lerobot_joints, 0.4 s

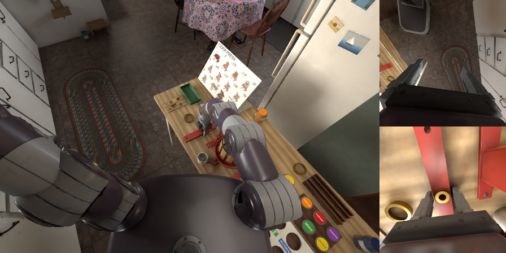R joints -12 91 16 40 0 33 -106, 529 -90 18, 0 0 -100, -88 -47 0, 49. L joints 59 2 29 117 0 32 -59, 211 437 371, 0 0 -100, 1 100 0, 94. Torso joints 906. Base. Camera 9 1 965, 50 0 -87, -1 -100 0
{"right_j1.pos": -11.9, "right_j2.pos": 90.6, "right_j3.pos": 15.8, "right_j4.pos": 40.3, "right_j5.pos": 0.0, "right_j6.pos": 33.2, "right_j7.pos": -106.0, "right_grip.pos": 52, "left_j1.pos": 58.7, "left_j2.pos": 1.6, "left_j3.pos": 29.2, "left_j4.pos": 117.2, "left_j5.pos": -0.4, "left_j6.pos": 31.9, "left_j7.pos": -58.9, "left_grip.pos": 100, "t1.pos": 906.1, "forward.pos": 0.0, "left.pos": 0.0, "turn_left.pos": 0.0}

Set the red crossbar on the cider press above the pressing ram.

{"right_j1.pos": -12.0, "right_j2.pos": 90.9, "right_j3.pos": 15.7, "right_j4.pos": 40.2, "right_j5.pos": -0.1, "right_j6.pos": 33.3, "right_j7.pos": -105.8, "right_grip.pos": 9, "left_j1.pos": 58.6, "left_j2.pos": 1.6, "left_j3.pos": 29.3, "left_j4.pos": 117.2, "left_j5.pos": -0.4, "left_j6.pos": 31.9, "left_j7.pos": -58.8, "left_grip.pos": 100, "t1.pos": 906.1, "forward.pos": -0.2, "left.pos": -0.1, "turn_left.pos": 0.0}
